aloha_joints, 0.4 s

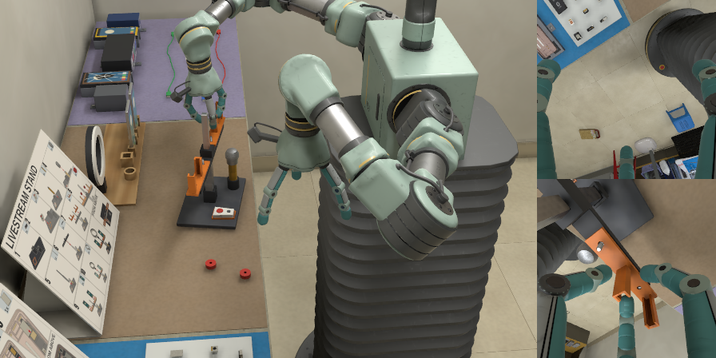R joints 102 45 -105 104 -114 107 -80, 466 -254 1005, -11 -6 -99, 22 -97 3, 36, tips 0 -26 147, 22 13 146, -22 13 146. L joints 120 73 -81 127 -119 149 -89, 303 349 1189, 0 0 -100, 0 -100 0, 142, tips 0 82 147, 71 -41 147, -71 -41 147. Torso joints 405. Base. Camera 433 1345 1959, -6 -81 -59, -100 8 -1
[2.096, 1.265, -1.418, 2.212, -2.084, 2.601, -1.559, 1.00, 0.000, 0.082, 0.147, 0.071, -0.041, 0.147, -0.071, -0.041, 0.147, 1.773, 0.794, -1.826, 1.821, -1.997, 1.862, -1.388, 0.25, 0.000, -0.026, 0.147, 0.022, 0.013, 0.146, -0.022, 0.013, 0.146, 0.405, 0.000, 0.000, 0.000]

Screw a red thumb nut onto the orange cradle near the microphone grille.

[2.096, 1.266, -1.418, 2.212, -2.084, 2.601, -1.559, 1.00, 0.000, 0.082, 0.147, 0.071, -0.041, 0.147, -0.071, -0.041, 0.147, 1.839, 0.789, -1.819, 1.824, -1.974, 1.921, -1.395, 0.25, 0.000, -0.027, 0.146, 0.022, 0.013, 0.146, -0.023, 0.014, 0.146, 0.405, 0.000, 0.000, 0.000]
